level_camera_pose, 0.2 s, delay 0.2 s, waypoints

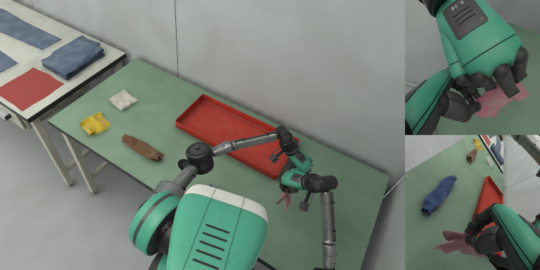R 367 1060 637, 14 97 19, -79 0 61, 0, tips 15 40 124, 23 54 125, 6 52 125, -10 43 56, -22 42 51. L 416 1062 701, 6 100 7, -79 1 61, 0, tips 16 -35 124, 24 -50 125, 6 -48 125, -10 -43 56, -22 -42 51. Base. Camera 1274, 2 76 65, 100 -3 0
R592765409514597519421500561000t500500500i500500500m500500500r500500500l500500500 L604766425506600507421501561000t500500500i500500500m500500500r500500500l500500500 B500500500

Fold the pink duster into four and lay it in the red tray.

R592765409513598517421500561000t506538479i497482491m499482489 L604765425506600507421500561000t504461480i495517492m497519488l501500500 B500501500
